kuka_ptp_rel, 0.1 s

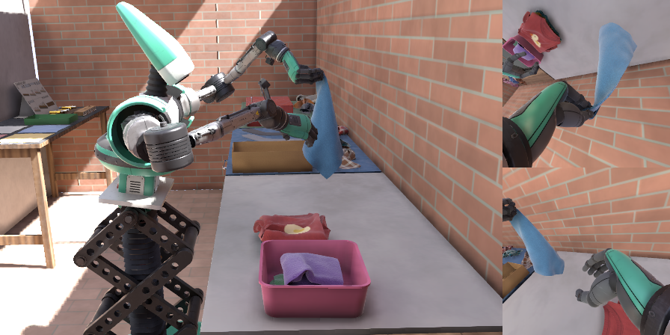R joints 109 72 -91 128 82 -34 77, 484 -75 292, 3 77 -64, 99 4 9, 40, tips 15 19 124, 21 75 125, 4 75 125, -12 75 122, -28 77 109. L joints 109 58 -64 106 83 -75 -109, 587 205 444, 99 2 -14, 10 56 82, 0, tips 18 -44 124, 22 -53 127, 5 -49 125, -12 -47 121, -28 -48 109. Torso joints 222. Base. Camera 348 -1544 600, 0 96 -27, 100 0 -2

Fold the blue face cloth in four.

R: GRIP(40.2)
L: PTP_REL {A1 -1.72, A2 1.65, A3 0.56, A4 1.39, A5 0.32, A6 3.50, A7 -1.06}
